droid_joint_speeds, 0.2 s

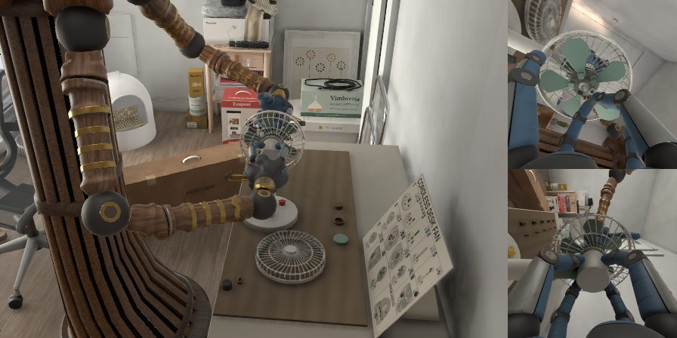R joints 78 39 -112 97 131 -57 -55, 524 -8 1057, 0 100 0, 70 0 71, 50, tips 0 -33 178, 35 1 178, -1 37 177, -35 0 178. L joints 82 51 -114 95 145 -65 145, 519 128 1082, -3 -100 1, 95 -2 31, 6, tips 0 13 178, 116 0 177, 0 -13 178, -116 0 177. Torso joints 534. Base. Camera 623 -1470 1886, -9 85 -52, 99 10 0

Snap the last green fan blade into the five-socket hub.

[0.00, 0.00, 0.00, 0.00, 0.00, 0.00, 0.00, 0.82, 0.000, 0.000, 0.000, 0.000, 0.000, 0.000, 0.000, 0.000, 0.000, 0.000, 0.000, 0.000, -0.02, -0.02, -0.01, 0.03, -0.03, 0.06, 0.02, 1.00, 0.000, 0.000, 0.000, 0.000, 0.000, 0.000, 0.000, 0.000, 0.000, 0.000, 0.000, 0.000, 0.000, 0.000, 0.000, 0.00]
